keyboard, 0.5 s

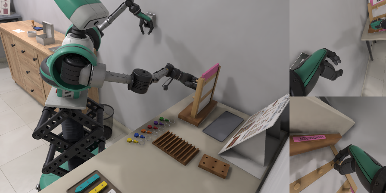R 370 610 1130, 80 5 -59, 46 58 67, 2, tips 15 38 123, 24 55 125, 5 55 125, -10 43 56, -22 42 51. L 35 407 1512, 7 100 -1, -99 6 -9, 21, tips 15 -29 124, 24 -65 125, 7 -65 125, -10 -40 66, -22 -39 59. Base. Camera 738, 3 52 85, 100 -6 0

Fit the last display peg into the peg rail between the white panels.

R> d9 f1 s7 q1 j1 x2 thumb 0 -2 1 middle 0 1 1 L> x1
